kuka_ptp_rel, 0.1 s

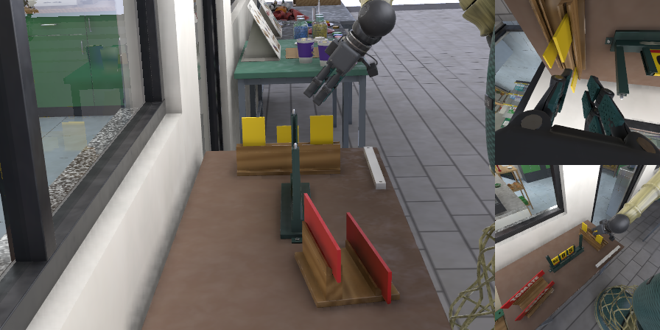R joints 140 19 54 130 84 69 -56, 613 -23 223, 59 -21 -78, 34 94 0, 30. Torso joints 578. Camera 708 1708 611, 5 -95 -31, -100 -4 -4

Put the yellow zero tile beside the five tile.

PTP_REL {A1 0.06, A2 2.38, A3 -1.00, A4 1.95, A5 -3.23, A6 -1.97, A7 -2.46}
